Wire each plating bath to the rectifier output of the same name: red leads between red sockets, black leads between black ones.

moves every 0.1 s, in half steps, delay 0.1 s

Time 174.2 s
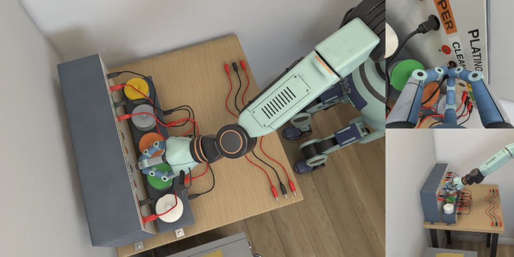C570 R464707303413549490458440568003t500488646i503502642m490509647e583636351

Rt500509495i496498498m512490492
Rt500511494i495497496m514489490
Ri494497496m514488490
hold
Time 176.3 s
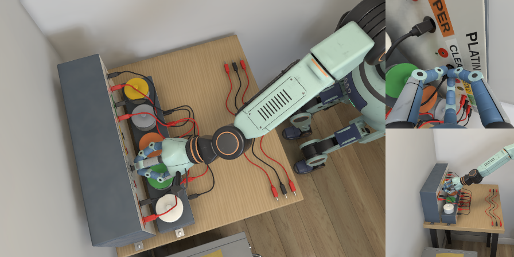C570 R462707303412545488459439568004t500487646i503502641m490510647e582637351

R521508509495488519500
R511506503497492511500t500502499
Rt500501500i501500500m498500500
Ri503501501
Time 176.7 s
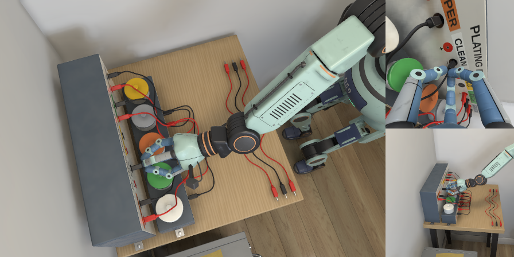C570 R466708305408534480462436567005t500486645i504502641m490509646e583635353

Rt500502502i510505506m502496501
Rm502496501
Rt500503501m503496500
Rt500505500m505496500
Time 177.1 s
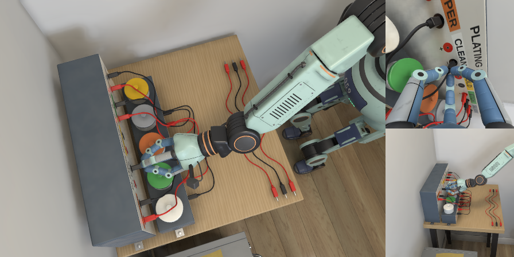C570 R466708305408534480462436567009t500488647i511506645m490507647e583635353

Rt500501500m505497500
Rt500505498i495497498m505497497
Rt500514493i484491491m516491489
Rt500521488i476487484m524486481
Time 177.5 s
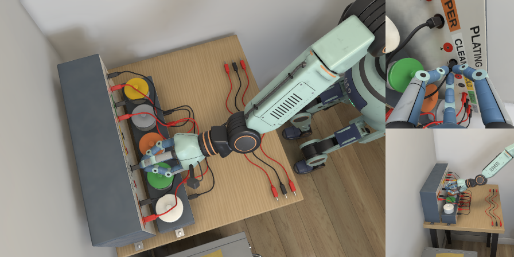C570 R466708305408534480462436567007t500489647i513507646m492505648e583635353

Rt500516491i484491490m520487485
Rt500516491
R497500499t500515491i488493492m519487486
R492500498t500516491i487492491m520487485
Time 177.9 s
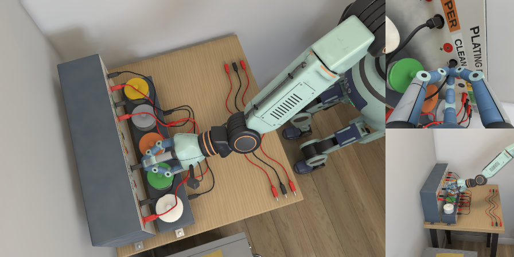C570 R466708305408534480462436567000t500492646i505503643m493506647e583635353

R486500496t500518489i485491489m523485482
R484500496t500520487i483490487m525484480
R482500497t500521487i482490487m526483479
R478500494
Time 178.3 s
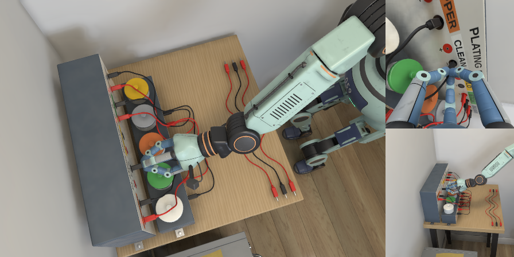C570 R466708304408534480462436567000t500492646i504502642m493506647e583635353

R474500494
R473500493
R473500493t500517490i488494492m522487484
R473500493t500513493i493497496m517490489
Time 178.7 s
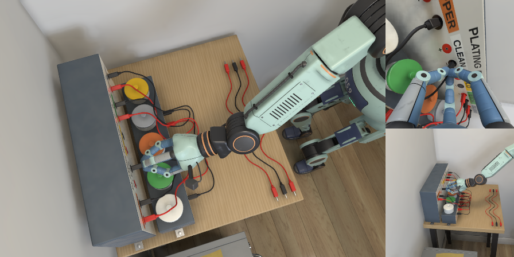C570 R466707304408534480462436567000t500492646i503501642m491505647e583636353

Rt500509495i498499499m512493493
R474500492t500506497i502501501m509496496
hold
hold
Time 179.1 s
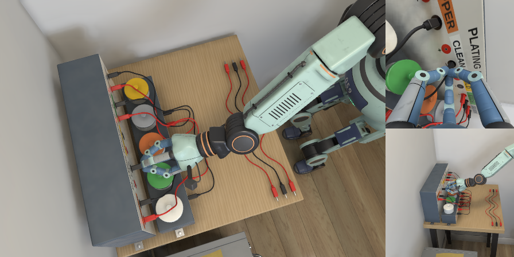C570 R465707304408535480462436567000t500490647i503501642m490504646e582636353

hold
R487504498t500506497i502502501m509497497
R498504501t500501499i506504503m503501499
R515498505498502501500t500494499i511506504m497504500
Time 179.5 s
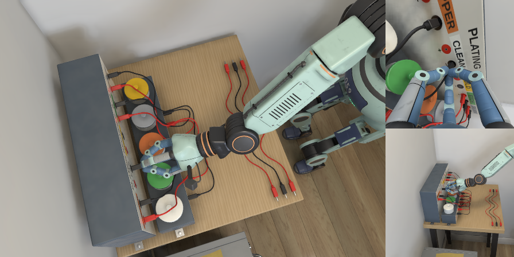C570 R465707304408534480462436567001t500490647i504502642m490504646e583635353

R535488512498504501500t500492500i512506504m494505500
R561474522499514498500t500492500
R579468533499526494500t500496500
R577478550497538488500t500499500
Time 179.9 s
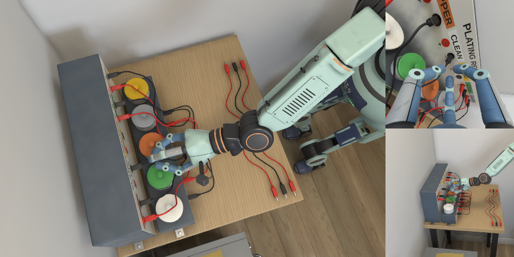C570 R475704308407535487466437570019t500481647i515508646m485509646e588629354

R567492568495548484500
R560502576494550482500
R558506580493550481500
R556508581493552481500
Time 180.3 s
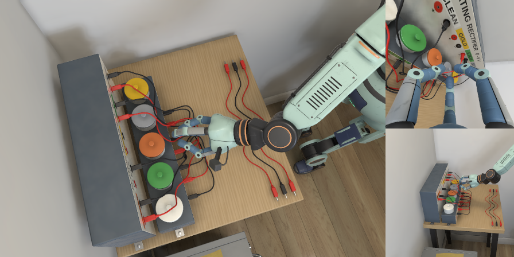C570 R489702324412545515485443581021t500481647i516509646m484509646e597621356

R555510579493552483500
R552516578490552487500
R550524579490554490500t500501500
R548530579491554492500t500506498i493496497m506496497
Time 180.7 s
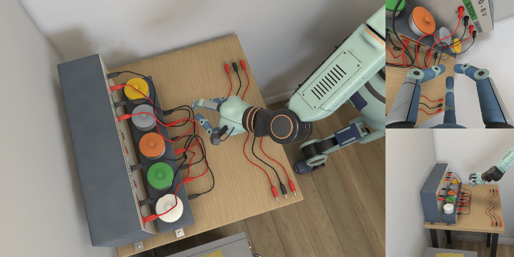C570 R501705342428555542511449586021t500481647i516509646m484509646e600618358

R546538575490554494500t500503500i497499500m502498500
R543544574491554496500t500507497i491495496m509495496
R539552575492554498500t500499501i501501501m499501501
R535556572494552501500
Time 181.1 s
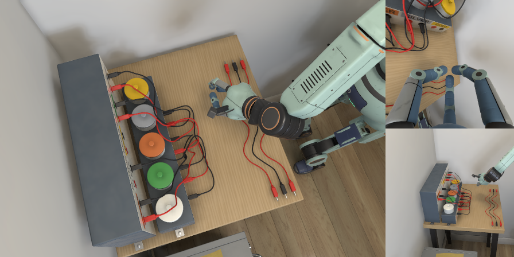C570 R511714359450562561542455579008t500487645i510506644m490506644e597619359

R534562571495552503500m496502503
R534564571495554503500
R533564569496552505500
R529562562498544504500
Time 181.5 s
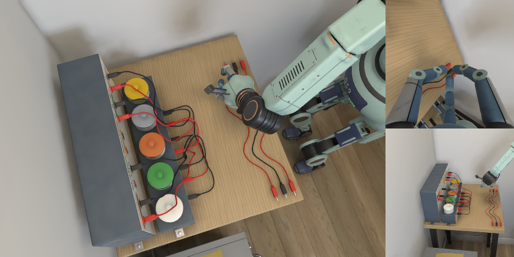C570 R519727375476564573570460559015t500485646i513507646m486508647e589626359

R524560553498536504500
R512556537499522503500
R505552520
R500532507500502500500
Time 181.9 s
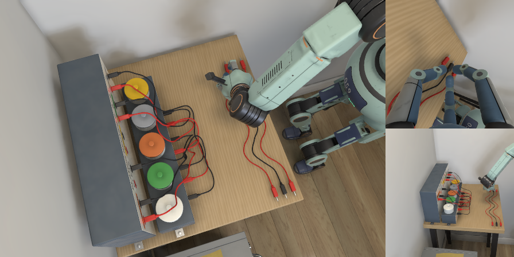C570 R523740385491564576583462542015t500484646i513508646m486508647e581633360

hold
hold
hold
hold
R498508517500506500500
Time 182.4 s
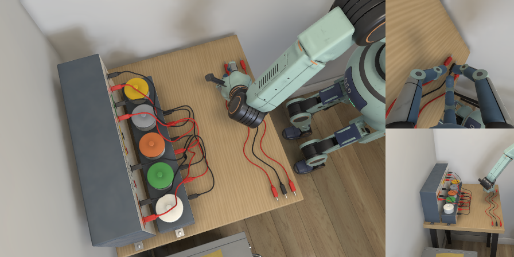C570 R523743385491564576583462541015t500484646i513508646m486508647e579636360

R495514535498512501500
R490518543498516501500
R491518540500514500500
R497522527499508498500
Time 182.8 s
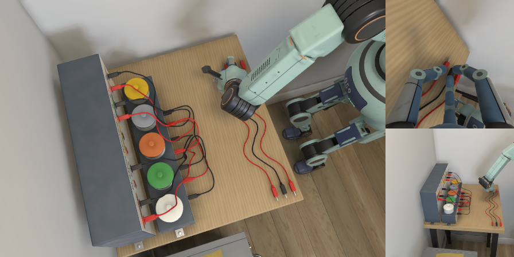C570 R522746392498565576586463534015t500484646i513508646m486508647e576638363

R500526512500502500500
R497520502500488500500
R493514500500476500500
R493508500500472500500
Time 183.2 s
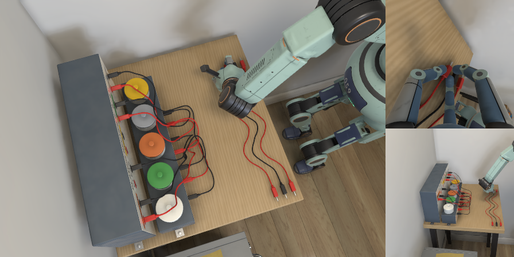C570 R521750395496565576585462537015t500484646i513508646m486508647e574641364

R496508498500474500500m502499499
R496506498500484500500t500504498i494497497m507495496
R497506499t500508497i488493494m513491493
Rt500510495i485492491m516489490
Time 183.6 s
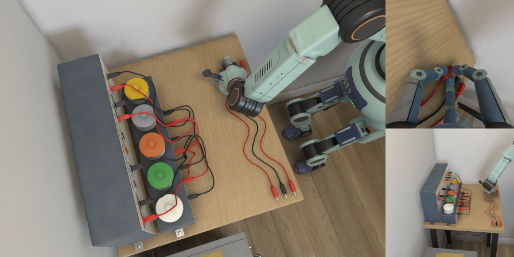C570 R520752395484564575578462549010t500488645i511506645m488509646e575639363

R500506500i490494494m514488491
Rm514487491
hold
R500502500m513487491
R500494500
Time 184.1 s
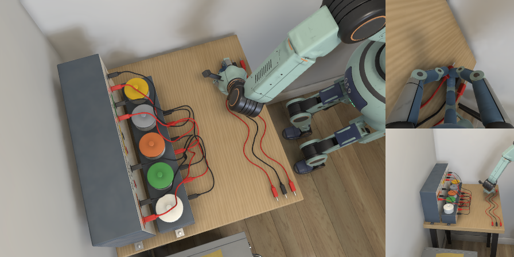C570 R520752395484564575578462549004t500489644i505503642m490509646e575639363

R502482499
R501464495t500507497i497499499m511488492
R501454490t500506498i501502502m508489494
R502450487t500506497
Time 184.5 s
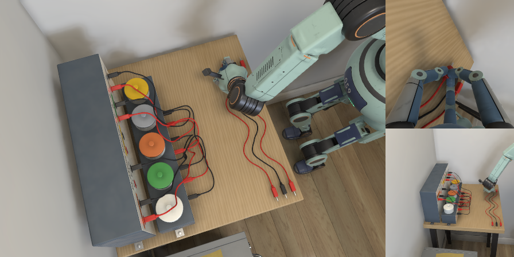C570 R520748394484565575578462549003t500488645i503502641m490508646e577636364

R504454486i501501501m508489494
R502472492500500500500t500508496
hold
Rt500505498i502500501m504492497
